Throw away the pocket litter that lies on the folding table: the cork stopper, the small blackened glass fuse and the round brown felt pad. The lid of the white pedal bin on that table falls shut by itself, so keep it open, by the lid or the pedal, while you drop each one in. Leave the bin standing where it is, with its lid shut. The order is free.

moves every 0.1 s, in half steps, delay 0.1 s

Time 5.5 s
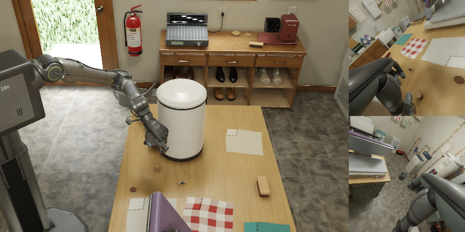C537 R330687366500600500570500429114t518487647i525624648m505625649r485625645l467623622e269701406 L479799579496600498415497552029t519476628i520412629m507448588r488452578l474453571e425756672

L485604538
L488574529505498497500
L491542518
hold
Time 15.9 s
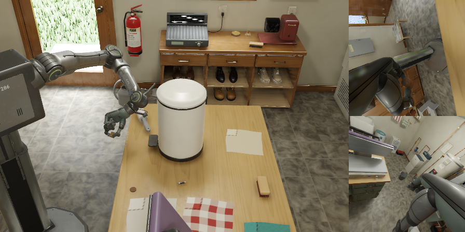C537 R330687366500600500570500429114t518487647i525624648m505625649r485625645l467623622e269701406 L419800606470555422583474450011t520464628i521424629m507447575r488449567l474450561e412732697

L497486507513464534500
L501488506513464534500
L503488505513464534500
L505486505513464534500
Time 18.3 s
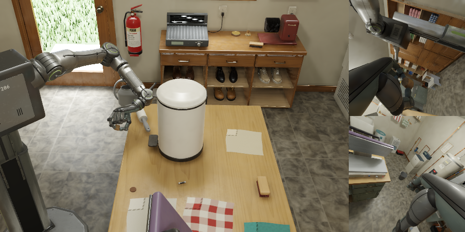C537 R331687366500600500570500429114t518487647i525624648m505625649r485625645l467623622e269701406 L428792609481563425577557528011t521465628i521424629m507447578r488450569l474451563e407730701

L526482505511478534500
L530480506510474539500
L534478505511474543500r500500501l500500501
L536476507511474543500i501504498r499500500
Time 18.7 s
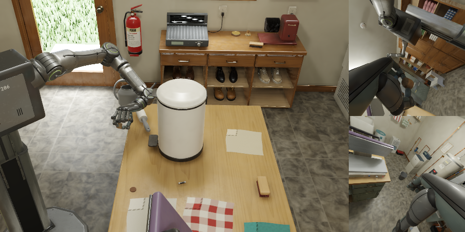C537 R331687366500600500570500429114t518487647i525624648m505625649r485625645l467623622e269701406 L432789610478564426562568540011t521465628i521424629m507447578r488450569l474451563e407730701

L538472507509474543500t500495498i501505498m500500499r500499499l500499499
L542466508509474543500m500500498r500499498
L547460509507476544500t500494498i501506498r500499498l500499498
L551450510506478542500t501493498i501507497m500500498
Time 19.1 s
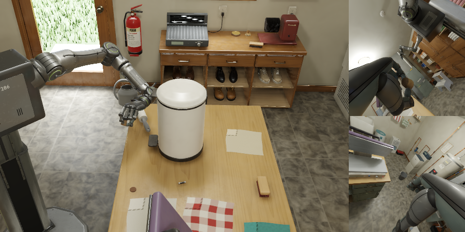C537 R331687366500600500570500429114t518487647i525624648m505625649r485625645l467623622e269701406 L439785611473562426537577552011t520464628i521424629m507447576r488449568l474451562e408730701

L557440507505482534500r500500499
L562432504503486526500
L559432500t501493497
L551436500
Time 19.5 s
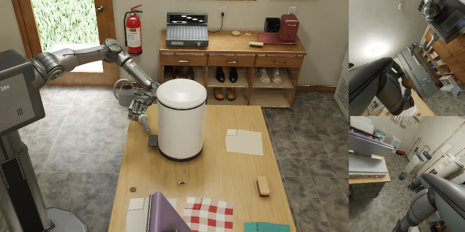C537 R331687366500600500570500429114t518487647i525624648m505625649r485625645l467623622e269701406 L449775612468559426517581557011t520464629i521425629m507447575r488449567l474450561e411724700

L536438499
L522438500
L510436500
L502436502i501506497
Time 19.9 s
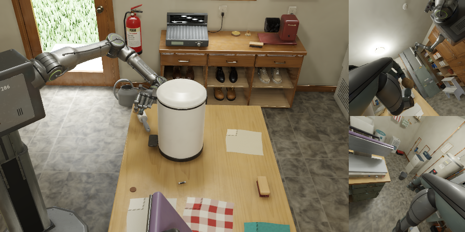C537 R331687366500600500570500429114t518487647i525624648m505625649r485625645l467623622e269701406 L455765612468558425515581557011t520464629i521424629m507447575r488449567l474450561e416716698

L507434503t501494498
L514432507t500497499i500504499
L526428515t500496499i501504498
L537424523m500500501r500500501l501501501
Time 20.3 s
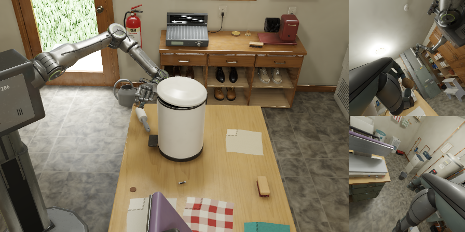C537 R330687366500600500570500429114t518487647i525624648m505625649r485625645l467623622e269701406 L457755613469558425515581557011t520464629i521424629m507447575r488449567l474450561e420701697

L553424528
L565424530t501495498i501505498l501500500
L575426526t501494498r499500499
L578428523t501494497i501506497m500500499
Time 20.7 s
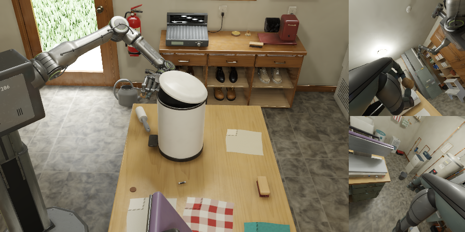C537 R331687366500600500570500429114t518487647i525624648m505625649r485625645l467623622e269701406 L466744617469559425515581557011t520464629i521425629m507447576r488449568l474451562e425689692

L577440519t501493497
L575452517l500500499
L573466516r500499499
L573478516
